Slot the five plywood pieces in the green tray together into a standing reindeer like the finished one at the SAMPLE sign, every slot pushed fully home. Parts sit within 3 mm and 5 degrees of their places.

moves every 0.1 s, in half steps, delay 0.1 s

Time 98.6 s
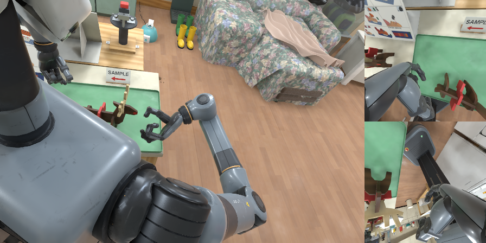C550 R502661367401500510493572431026t517517607i527576609m506543575r487540567e570637293 L428664402557566452557426465026t517483608i527424609m506457575r487460567e364563365

L457446496
L466456497
L479476498499500498500
R498500501
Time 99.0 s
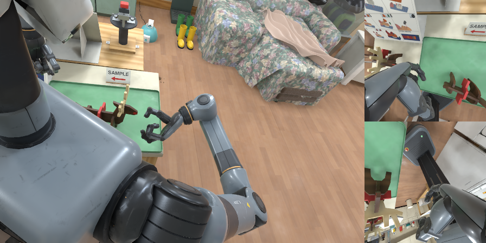C550 R502661367401500510493572431026t517517607i527576609m506543575r487540567e570637293 L422656402558567453557426465026t517483608i527424609m506457575r487460567e371548358

hold
hold
hold
hold
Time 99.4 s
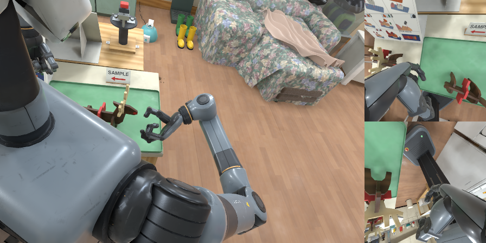C550 R502661367401500510493572431026t517517607i527576609m506543575r487540567e570637293 L422657402558566452557425465026t517483608i527424609m506457575r487460567e371549358

hold
hold
hold
hold
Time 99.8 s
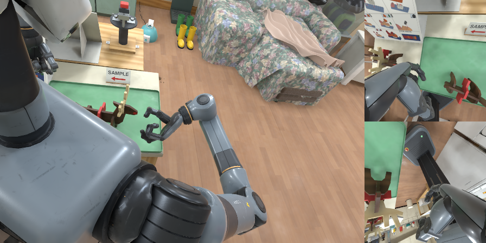C550 R502661367401500510493572431026t517517607i527576609m506543575r487540567e570637293 L422657402558566452557425465026t517483608i527424609m506457575r487460567e371549358

hold
hold
hold
hold
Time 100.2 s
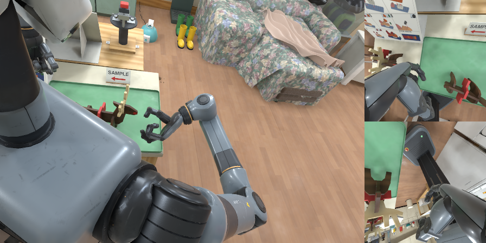C550 R502661367401500510493572431026t517517607i527576609m506543575r487540567e570637293 L422657402558566452557425465026t517483608i527424609m506457575r487460567e371549358

done
